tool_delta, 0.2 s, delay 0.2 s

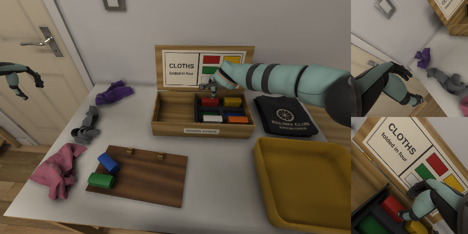R 148 436 549, 0 99 14, 3 -13 99, 40, tips 12 13 104, 18 66 105, 3 66 106. L -465 320 422, 0 100 -1, -16 -1 -99, 50, tips 13 -8 105, 18 -70 106, 4 -70 105. Base. Head 5 38. Camera 563, -1 73 68, 100 1 0

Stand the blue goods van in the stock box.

R506489490502499503504t500498500i500502500m500502500 L500500500t500499500i500500500m500500500 B500500500
